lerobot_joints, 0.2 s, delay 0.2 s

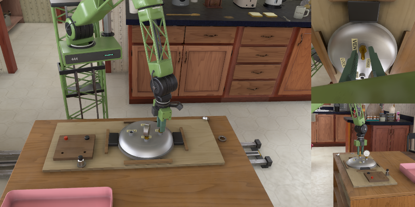R joints -17 52 106 0 21 109, 812 224 86, 0 0 -100, 100 -4 0, 29. Torso joints 816. Base. Camera 1705 -204 889, -76 34 -55, 38 93 4
{"j1.pos": -16.6, "j2.pos": 52.2, "j3.pos": 106.5, "j4.pos": -0.5, "j5.pos": 21.2, "j6.pos": 109.1, "grip.pos": 28, "t1.pos": 815.6, "forward.pos": 0.0, "left.pos": 0.0, "turn_left.pos": 0.0}

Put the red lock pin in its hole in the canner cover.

{"j1.pos": -14.6, "j2.pos": 45.9, "j3.pos": 108.9, "j4.pos": -0.4, "j5.pos": 25.0, "j6.pos": 107.0, "grip.pos": 28, "t1.pos": 815.4, "forward.pos": 0.1, "left.pos": -0.1, "turn_left.pos": 0.0}
